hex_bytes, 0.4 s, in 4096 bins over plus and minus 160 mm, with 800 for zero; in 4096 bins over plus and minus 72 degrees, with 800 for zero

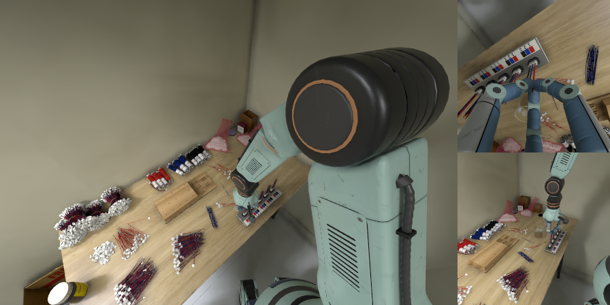R 69 665 284, 6 100 5, -94 4 34, 0, tips 0 -8 146, 6 4 145, -5 3 145. Base. Camera 796, 0 76 66, 100 0 0

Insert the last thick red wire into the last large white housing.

800800800800800800F6F80078A82188984583477E84F837800800800
